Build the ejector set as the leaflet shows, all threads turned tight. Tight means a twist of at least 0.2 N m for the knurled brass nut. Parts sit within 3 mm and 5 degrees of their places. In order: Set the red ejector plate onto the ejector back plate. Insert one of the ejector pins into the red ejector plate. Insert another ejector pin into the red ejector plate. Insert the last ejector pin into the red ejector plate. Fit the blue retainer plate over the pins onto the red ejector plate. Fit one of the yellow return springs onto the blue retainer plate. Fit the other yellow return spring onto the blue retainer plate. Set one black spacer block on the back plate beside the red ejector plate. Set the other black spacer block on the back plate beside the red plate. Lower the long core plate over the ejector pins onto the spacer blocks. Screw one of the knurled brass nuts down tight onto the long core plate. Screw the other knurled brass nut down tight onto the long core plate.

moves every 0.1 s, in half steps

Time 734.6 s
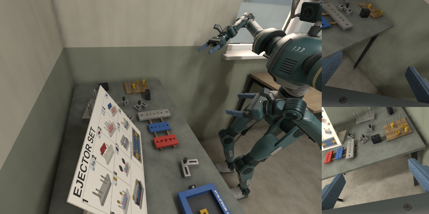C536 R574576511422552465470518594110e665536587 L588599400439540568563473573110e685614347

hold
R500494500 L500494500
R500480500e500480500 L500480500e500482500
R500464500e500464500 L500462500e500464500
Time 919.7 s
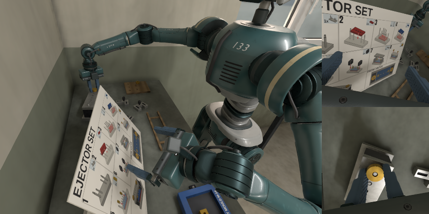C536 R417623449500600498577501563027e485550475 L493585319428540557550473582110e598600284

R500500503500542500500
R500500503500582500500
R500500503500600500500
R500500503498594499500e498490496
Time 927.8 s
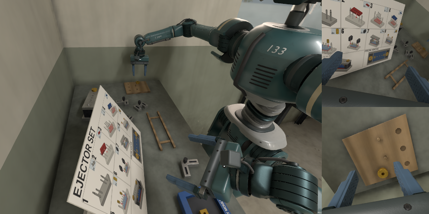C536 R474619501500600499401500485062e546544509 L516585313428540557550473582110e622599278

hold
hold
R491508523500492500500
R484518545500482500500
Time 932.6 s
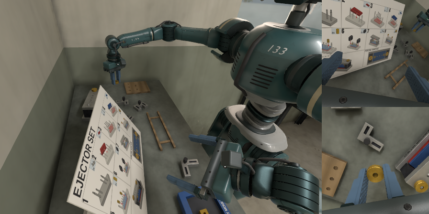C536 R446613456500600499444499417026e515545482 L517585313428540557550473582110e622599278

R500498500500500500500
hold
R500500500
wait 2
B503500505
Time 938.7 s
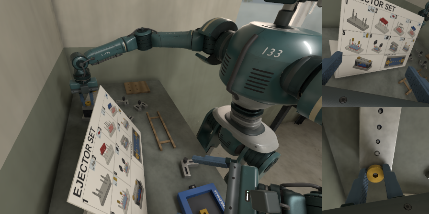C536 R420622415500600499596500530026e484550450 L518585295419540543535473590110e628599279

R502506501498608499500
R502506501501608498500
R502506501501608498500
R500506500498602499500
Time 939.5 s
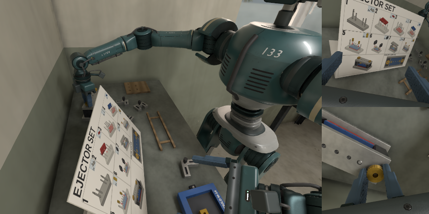C536 R420622415500600499572499431026e484549449 L518585295419540543535473590110e628599279

R500506500500502500510
R500506500500502500508
hold
hold
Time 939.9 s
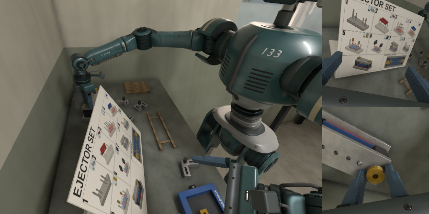C536 R420623415500600499572499430034e484549449 L518585295419540543535473590110e628599279

R502498501500474500500
R500498500500430500500
R500500500500400500500
R500500500500388500500
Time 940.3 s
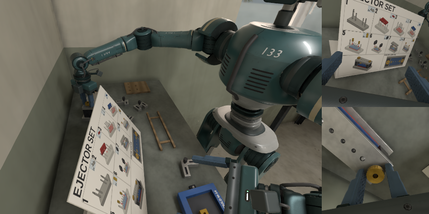C536 R420623415501600498594499466034e484549450 L518585295419540543535473590110e628599279

R500500500500386500500
R500500500502388501500
R500500500502388501500
R500500500500386500500
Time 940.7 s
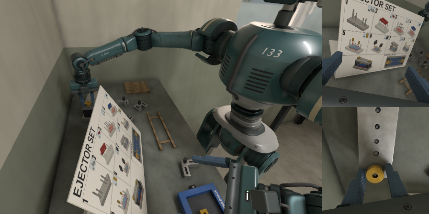C536 R420623415500600499589500545034e484550450 L518585295419540543535473590110e628599279

R500500500500386500500
R500500500500386500500
R500498500502386501500
R500498500502386501500
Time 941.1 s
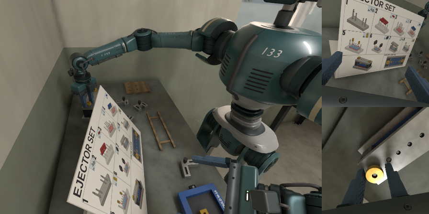C536 R420623415501600499537501593034e484550450 L518585295419540543535473590110e628599279

R500500500500386500500
R500500500500388500500
R500500500500388500500e500496500
R500500500500386500500
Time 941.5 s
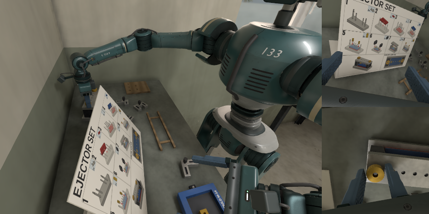C536 R420623415501600499448501586034e484550450 L518585295419540543535473590110e628599279

R498500499500386500500
R500500500500386500500
R500500500500386500500
R500498500500388500500
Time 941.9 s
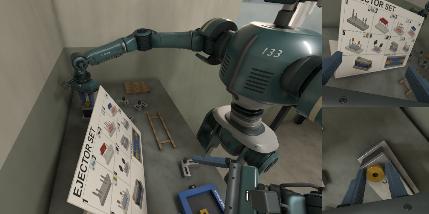C536 R420623415501600499405501530034e484551450 L518585295419540543535473590110e628599279

R500500500500388500500
R500500500500386500500
R500500500502386501500
R500500500502386501500
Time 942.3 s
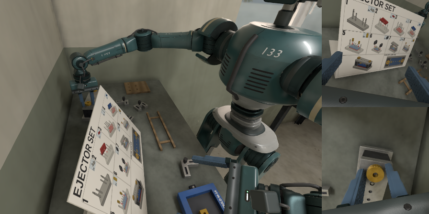C536 R420622415501600499419500442034e484551450 L518585295419540543535473590110e628599279

R500500500500386500500
R500500500500386500500
R500500500500388500500
R500500500500388500500
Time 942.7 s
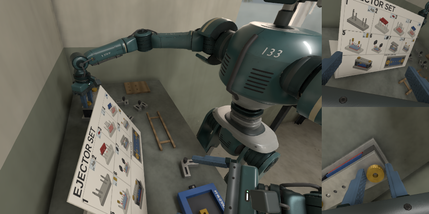C536 R420623415501600499487499401034e484551450 L518585295419540543535473590110e628599279

R500498500500410500500
R500498500500454500500
hold
R500500500
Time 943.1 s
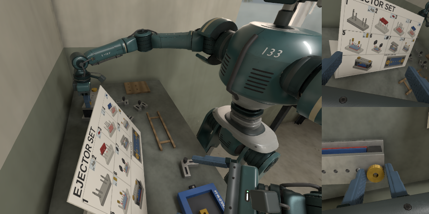C536 R420622415501600498528498404034e484552450 L518585295419540543535473590110e628599279

R500500500500500500466
hold
hold
hold
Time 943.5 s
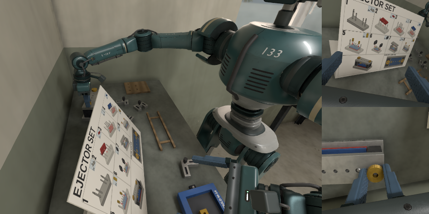C536 R420622415501600498528498404026e484552450 L518585295419540543535473590110e628599279

R500500500500526500500e500492500
R500500500500568500500
R500500500500600500500
R500500500500612500500
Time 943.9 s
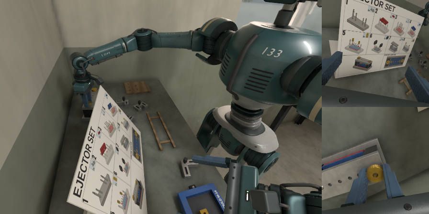C536 R420622415501600499487499401026e484551450 L518585295419540543535473590110e628599279

R500500500500614500500
R500500500500614500500
R500500500500614500500
R500500500498614499500
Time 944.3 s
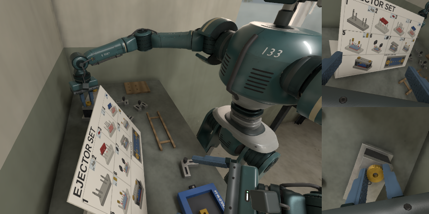C536 R420622415501600499418500443026e484551450 L518585295419540543535473590110e628599279

R500500500498614499500
R502500501500614500500
R502500501500612500500e499492502
R502500501500612500500
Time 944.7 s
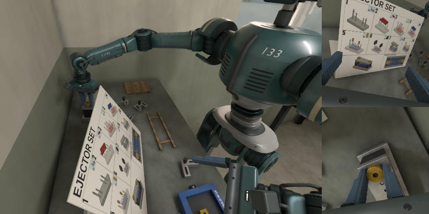C536 R420622415501600499402501521026e484550450 L518585295419540543535473590110e628599279

R502500501500614500500
R502500501498614499500
R502500501498614499500
R502500501500614500500
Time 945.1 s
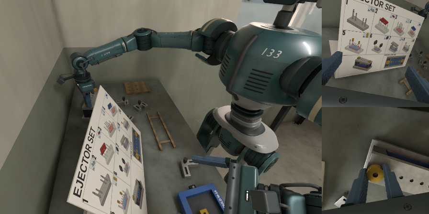C536 R420622415500600499440501580026e484550450 L518585295419540543535473590110e628599278

R502502501500614500500
R502502501498614499500
R502502501498614499500
R502502501498614499500
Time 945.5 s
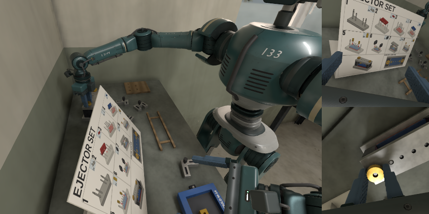C536 R420622415500600499528501596026e484550450 L518585295419540543535473590110e628599278

R502502501498614499500e500494500
R502502501500614500500
R502502501500614500500
R502502501500612500500
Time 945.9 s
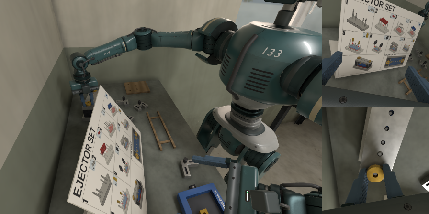C536 R420623415500600499590500544026e484549450 L518585295419540543535473590110e628599279

R502502501498612499500
R502502501498614499500
R500502500500616500500
R500502500500614500500
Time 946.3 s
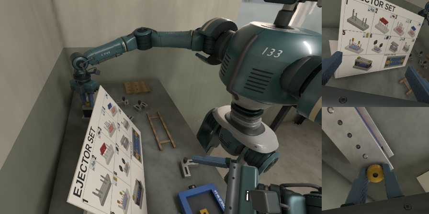C536 R420623415500600499593499464026e484549450 L518585295419540543535473590110e628599279

R500502500498588499500
R500502500500546500500
hold
hold
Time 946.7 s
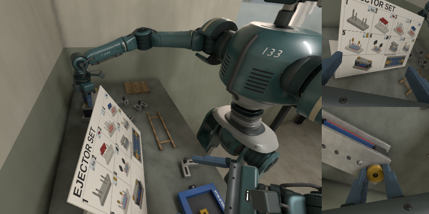C536 R420623415500600499572499430026e484549450 L518585295419540543535473590110e628599279

hold
R500502500500500500510
R500502500500500500508
R500500500
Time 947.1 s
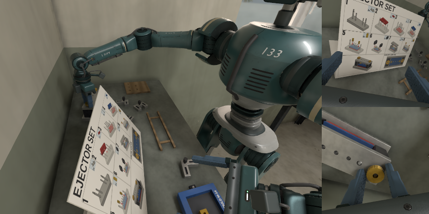C536 R420623415501600499572499430034e484550450 L518585295419540543535473590110e628599279

hold
R500498500500474500500
R500500500500432500500
R500500500500400500500
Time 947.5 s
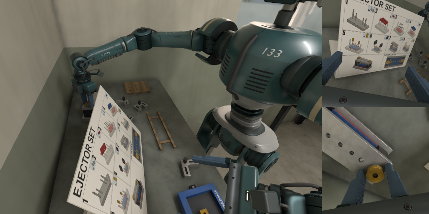C536 R420623415501600499590499456034e484550450 L518585295419540543535473590110e628599279

R500500500500388500500
R500500500500386500500e500494500
R500500500500386500500
R498498499500386500500
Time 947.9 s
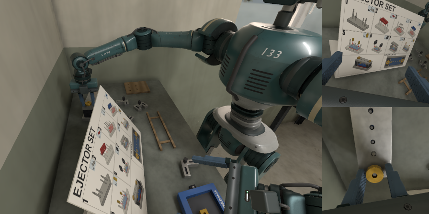C536 R420623415501600498593500536034e484549450 L518585295419540543535473590110e628599278

R498500499502386501500
R500500500502386501500
R500500500500388500500
R500500500500388500500
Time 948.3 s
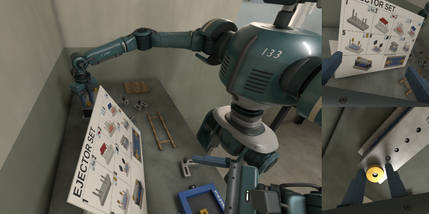C536 R420623415501600499546501589034e484550450 L518585295419540543535473590110e628599278

R500500500500386500500
R500500500500386500500
R500500500500386500500
R500500500500386500500
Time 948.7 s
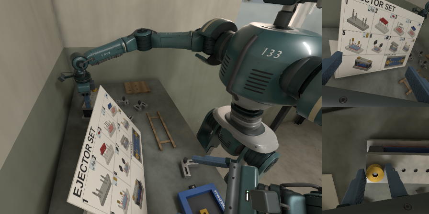C536 R420623415501600499457502590034e484550450 L518585295419540543535473590110e628599278

R500500500500386500500
R500500500500386500500
R500500500500388500500
R500500500500388500500
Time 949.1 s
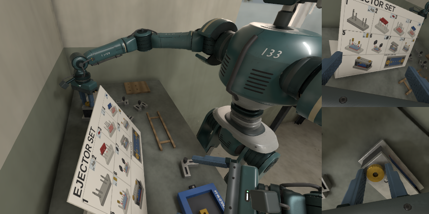C536 R420623415501600499405501530034e484551450 L518585295419540543535473590110e628599278

R500500500500386500500
R500500500500386500500e502494501
R500500500500386500500
R500500500500386500500
